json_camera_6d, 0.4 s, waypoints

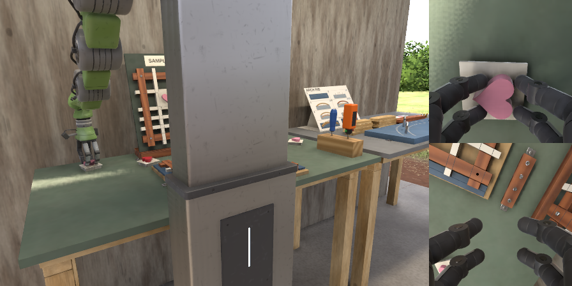R 118 -217 1325, 3 97 24, -82 -11 55, 35, tips 18 -25 146, 18 25 146, -18 25 146, -18 -26 146. L -529 76 1182, 3 97 24, -69 -15 70, 26, tips 18 21 147, 18 -21 146, -18 -22 147, -18 22 147. Base. Camera 1210, -3 -97 -24
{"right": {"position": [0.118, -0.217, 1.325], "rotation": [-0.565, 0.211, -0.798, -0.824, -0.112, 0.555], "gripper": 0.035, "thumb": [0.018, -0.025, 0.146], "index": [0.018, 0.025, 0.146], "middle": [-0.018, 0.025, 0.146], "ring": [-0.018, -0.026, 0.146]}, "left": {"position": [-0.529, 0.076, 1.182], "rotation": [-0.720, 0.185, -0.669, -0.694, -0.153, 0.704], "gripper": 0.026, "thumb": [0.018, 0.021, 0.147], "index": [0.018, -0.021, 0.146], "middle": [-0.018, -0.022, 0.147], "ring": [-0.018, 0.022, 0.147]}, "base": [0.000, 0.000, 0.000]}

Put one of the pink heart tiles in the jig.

{"right": {"position": [0.118, -0.217, 1.325], "rotation": [-0.565, 0.211, -0.797, -0.824, -0.113, 0.554], "gripper": 0.034, "thumb": [0.018, -0.025, 0.146], "index": [0.018, 0.025, 0.146], "middle": [-0.018, 0.026, 0.146], "ring": [-0.018, -0.025, 0.146]}, "left": {"position": [-0.529, 0.076, 1.182], "rotation": [-0.719, 0.185, -0.670, -0.694, -0.154, 0.703], "gripper": 0.002, "thumb": [0.018, 0.008, 0.142], "index": [0.018, -0.001, 0.140], "middle": [-0.018, -0.003, 0.140], "ring": [-0.018, 0.003, 0.140]}, "base": [0.000, 0.000, 0.000]}
